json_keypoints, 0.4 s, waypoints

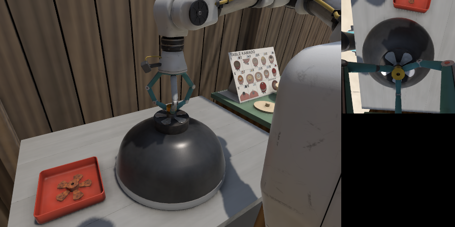R 463 -69 189, 0 0 -100, 88 -48 0, 25, tips 0 -19 166, 17 10 166, -16 10 166. Base. Camera 36 222 487, 73 -49 -49, -55 -83 1
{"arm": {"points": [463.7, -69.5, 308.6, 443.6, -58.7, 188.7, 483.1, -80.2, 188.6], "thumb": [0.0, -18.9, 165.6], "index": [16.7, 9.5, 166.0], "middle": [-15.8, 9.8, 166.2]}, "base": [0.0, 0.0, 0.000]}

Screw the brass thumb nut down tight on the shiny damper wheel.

{"arm": {"points": [463.9, -70.1, 309.6, 456.7, -55.1, 189.7, 470.4, -84.3, 189.6], "thumb": [0.0, -19.1, 165.6], "index": [16.7, 9.9, 166.5], "middle": [-15.9, 9.8, 166.3]}}
